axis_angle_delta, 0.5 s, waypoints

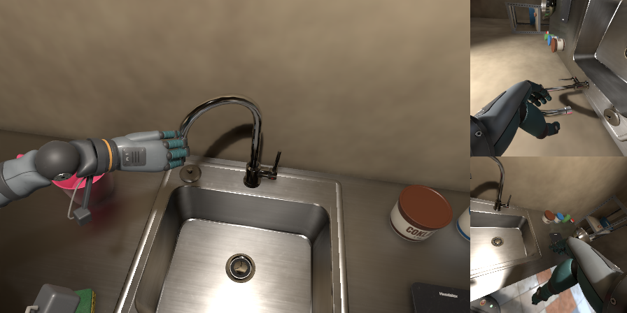R 323 29 1296, 0 0 -100, 100 0 0, 96, tips 15 -12 123, 21 106 124, 4 106 125, -13 107 122, -28 104 102. L 452 425 1192, 57 52 -63, -72 69 -8, 49, tips 15 -15 124, 21 -79 125, 4 -79 125, -12 -80 122, -27 -82 109. Camera 302 -17 1724, 38 51 -77, 81 -59 2

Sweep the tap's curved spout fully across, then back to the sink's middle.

right position: 0.0 0.0 0.0; rotation: 0.73 -0.68 0.06 0.1
left position: 2.9 1.4 -2.2; rotation: 0.72 -0.37 -0.59 14.9; gripper: 5.0; thumb: 0.0 0.0 0.0; index: 0.0 0.0 0.0; middle: 0.0 0.0 0.0; ring: 0.0 0.0 0.0; little: 0.0 0.0 0.0
